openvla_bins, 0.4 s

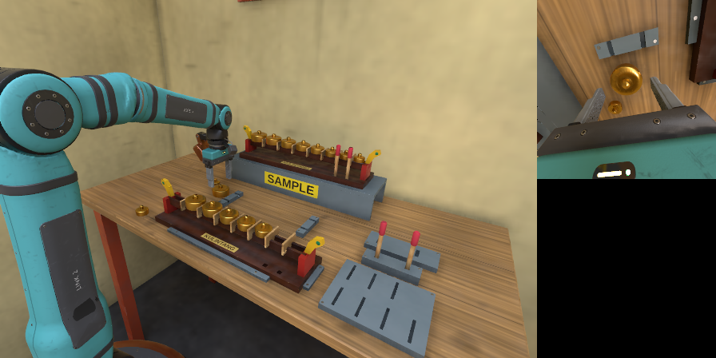R -173 1 1018, -2 91 41, -56 33 -76, 80. Base. Camera 479, 1 -91 -41

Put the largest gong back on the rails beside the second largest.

127 147 137 128 128 128 185 128 128 128
